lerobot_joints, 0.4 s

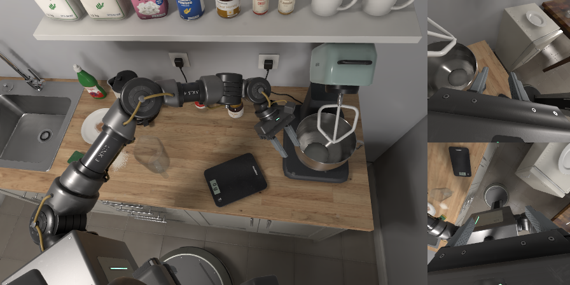R joints 168 16 -124 80 50 115 -78, 295 -117 1589, 0 0 -100, 0 -100 0, 110. L joints 112 17 -136 62 5 53 -79, 697 67 1204, 3 -76 -65, -100 -5 2, 45. Torso joints 828. Camera 378 -117 1956, 18 41 -89, 79 -60 -12
{"right_j1.pos": 168.3, "right_j2.pos": 16.5, "right_j3.pos": -124.1, "right_j4.pos": 80.1, "right_j5.pos": 49.5, "right_j6.pos": 115.2, "right_j7.pos": -78.0, "right_grip.pos": 100, "left_j1.pos": 111.6, "left_j2.pos": 16.8, "left_j3.pos": -136.4, "left_j4.pos": 61.7, "left_j5.pos": 5.1, "left_j6.pos": 53.4, "left_j7.pos": -79.4, "left_grip.pos": 41, "t1.pos": 828.3}

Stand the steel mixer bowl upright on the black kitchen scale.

{"right_j1.pos": 168.3, "right_j2.pos": 16.5, "right_j3.pos": -123.8, "right_j4.pos": 79.9, "right_j5.pos": 49.1, "right_j6.pos": 115.4, "right_j7.pos": -78.2, "right_grip.pos": 100, "left_j1.pos": 105.7, "left_j2.pos": 15.3, "left_j3.pos": -129.2, "left_j4.pos": 60.9, "left_j5.pos": -9.9, "left_j6.pos": 36.4, "left_j7.pos": -87.7, "left_grip.pos": 41, "t1.pos": 827.3}
